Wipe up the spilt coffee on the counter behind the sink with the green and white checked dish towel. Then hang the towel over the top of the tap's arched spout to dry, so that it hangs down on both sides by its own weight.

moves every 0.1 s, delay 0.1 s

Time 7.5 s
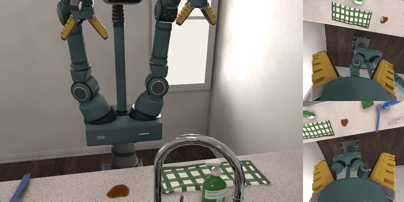C521 R447526457500600500402500481087e416509529 L541517488500600500402500481087e517507560

hold
L499504499
L498510497500500500497
L496520492
L494533488500500500497
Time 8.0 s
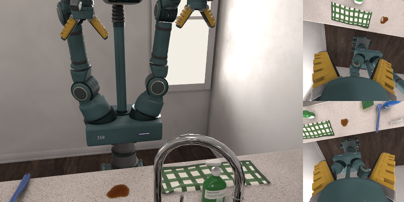C521 R447526457500600500402500481087e416508529 L540522487500600500402500481084e517507560

L492542485500501500500
L491549483500501500496
L490551482
L490551481499501500496
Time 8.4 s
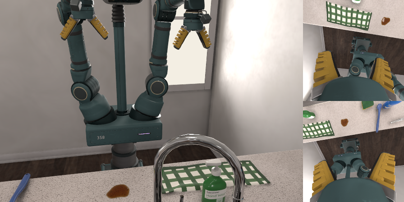C521 R447526457500600500402500481087e416508529 L536542480500600501402500482078e515507560

L491551481
L491552481499500500497
L490552481500500500500
L490550482500501500496
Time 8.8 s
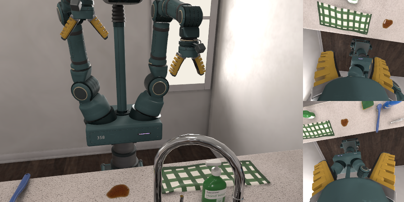C521 R447526457500600500402500481087e416508529 L532564472500600501401500483073e512507553

L490550482
L491552481499501500496e482506470
L491551481e481508467
L490551481499501500495e484511466
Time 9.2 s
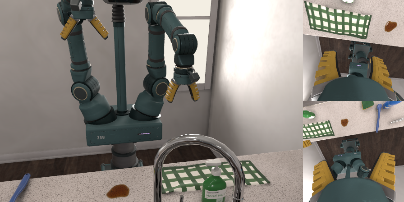C521 R447526457500600500402500481087e416508529 L528586464500600501401500484067e504510540

L490552481e486513465
L491552481499500500496e488516464
L491552481e489518462
L490552481499501500497e491520462
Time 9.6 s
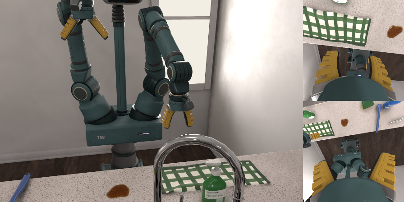C521 R447526457500600500402500481087e416509529 L524608457500600501401501484061e499516525

L491553483e493522463
L493555485e495525464
L495552490e498524467
L497549495e501522471
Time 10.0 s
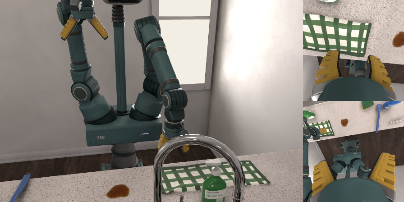C521 R447526457500600500402500481087e416509529 L521630451501600500401501485059e496526510

L499538498e503517479
L500526500e503513486
L500513500e502507493
L500505500e501502497
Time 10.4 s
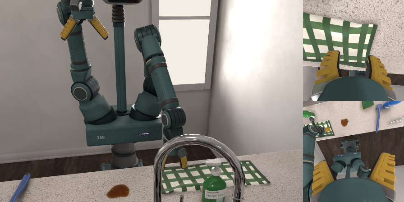C521 R447526457500600500402500481087e416509529 L521642450500600500401500485059e497532503

Le501501499
hold
hold
L500502500
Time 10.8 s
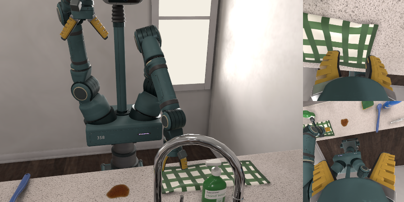C521 R447526457500600500402500481087e416509529 L521643450500600500401500485059e497532503

L500507500
L500514500
L500519500
L500518500
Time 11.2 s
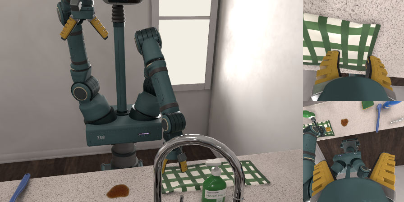C521 R447526457500600500402500481087e416509529 L520648450500600500401500485059e498535500

L500515500
L500512500
L500510500
L500508500
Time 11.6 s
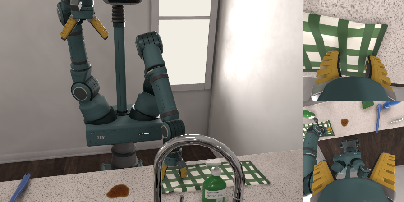C521 R447526457500600500402500481087e416509529 L521653450500600500401500485059e499538497

hold
hold
L500504500501500500490
L500503500501500500490
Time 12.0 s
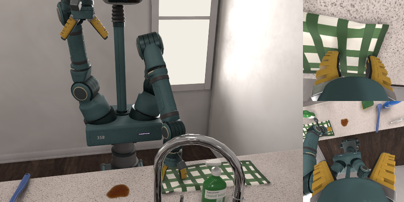C521 R447526457500600500402500481087e416509529 L520653450500600500401500485059e499538497

L499502500500500500490
L498502499
L498503500501500500490
L498503500501501500490
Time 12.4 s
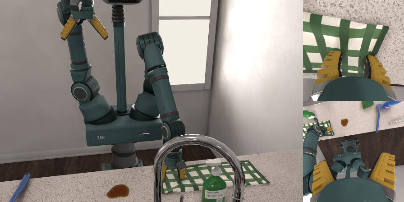C521 R447526457500600500402500481087e416509529 L520653450500600500401499485044e499538498

L498503500500500500490
L498503500500500500490
L498503501501500499490
L498503501501500499490
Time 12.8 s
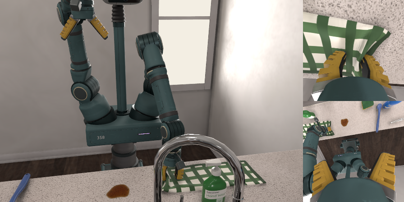C521 R447526457500600500402500481087e416509529 L519653450500600500401500486028e498538498

L498503500500500500490
L499503500500500500490
L500502500500500500490
L500502501500500500490
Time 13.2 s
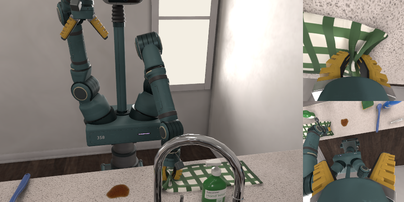C521 R447526457500600500402500481087e416509529 L519653450500600500401500486013e498538498

L500502501500500500494
L499502500501500500494
L496502498
L490501497
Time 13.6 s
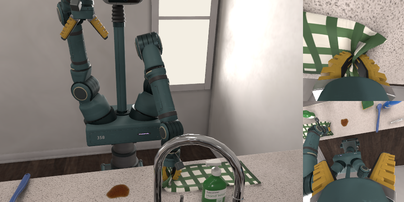C521 R447526457500600500402500481087e416509529 L518653450500600500401500486006e498538497

L480501494
L472501491e477506499
L464501488
L460501486
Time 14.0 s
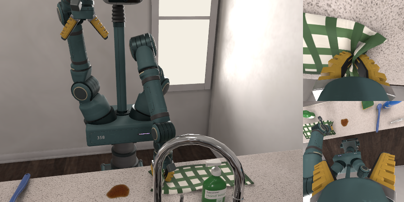C521 R447526457500600500402500481087e416508529 L507653446500600500401500486006e489540497

L459501486
L459501487
L460501488
L464501491
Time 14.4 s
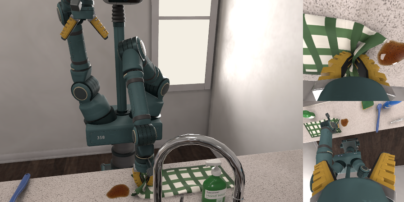C521 R447526457500600500402500481087e416508529 L491653441500600500401500486006e479544498

L466501493
L468501495
L467501495e478509505
L467501495
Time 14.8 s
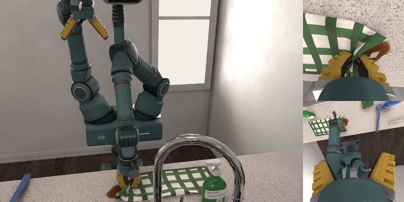C521 R447526457500600500402500481087e416509529 L477653438500600500401500486006e471547499

L467501496
L468501496
L468501495
L466501495
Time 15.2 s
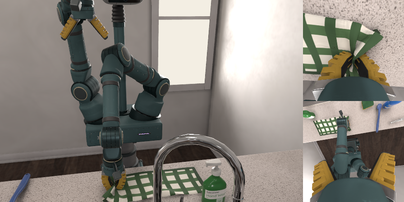C521 R448526457500600500402500481087e416509529 L464653436500600500401500486006e464551501

L467501495
L469501494
L478501486
L489501478
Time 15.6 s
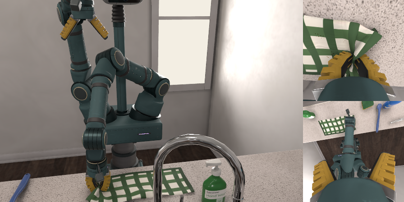C521 R447526457500600500402500481087e416509529 L452653433500600500401500486006e459556501

L507502480
L521501487
L530501495e511496495
L533501501
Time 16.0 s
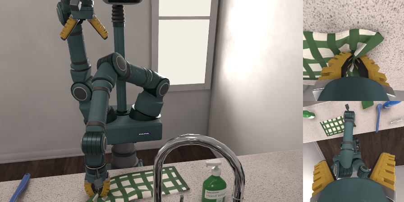C521 R447526457500600500402500481087e416508529 L458653427499600500401500486006e462558497

L534501504
L534501505
L533501505
L533501506
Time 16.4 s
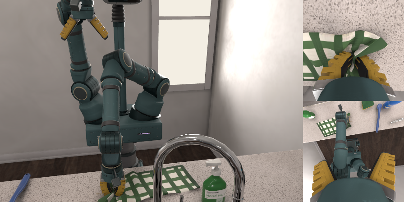C521 R447526457500600500402500481087e416508529 L471653429499600500401499486006e469553496

L528501510
L520502514
L501501511
L482501506
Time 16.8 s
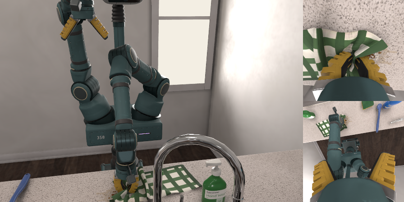C521 R447526457500600500402500481087e416508529 L479653433499600500401499486006e472549496

L470501500
L468501497
L467501496e480511505
L467501496
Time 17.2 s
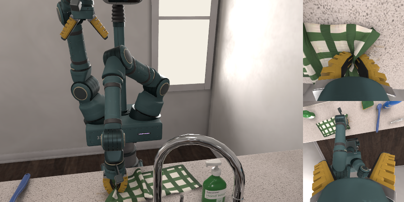C521 R447526457500600500402500481087e416508529 L466653432500600500401500485006e465552498

L466501495
L467501495
L468501496
L470501496
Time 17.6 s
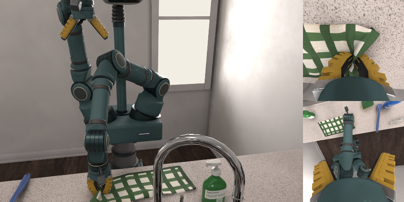C521 R447526457500600500402500481087e416509529 L453653430500600500401500485006e459557500

L476501497
L483501498
L491501499
hold
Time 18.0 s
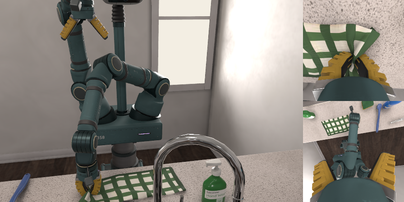C521 R447526457500600500402500481087e416509529 L446653429500600500401500486006e457560500

hold
L500497499499499501500
L500492498498498502500
L501483497496496504500
